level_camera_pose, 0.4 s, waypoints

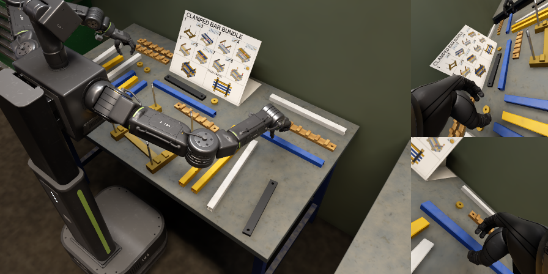R 246 1094 978, -1 100 1, 61 0 79, 33, tips 13 17 104, 20 62 105, 5 63 105, -8 33 55, -18 33 50. L -382 1015 1405, 0 100 -1, -99 0 -17, 33, tips 13 -17 104, 20 -62 105, 5 -63 105, -8 -34 55, -18 -33 50. Base. Camera 1190, -2 75 66, 100 2 0
R562773494499600501561500579033t500500500i500500500m500500500r500500500l500500500 L405754601500600499401500483033t500500500i500500500m500500500r500500500l500500500 B500500500

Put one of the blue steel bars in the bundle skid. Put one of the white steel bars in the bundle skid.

R571782498500600500561500579032t500499500m500499500r500501500l501500501 L374771623500600500404500528032t500501501m500500501r500500501l500500501
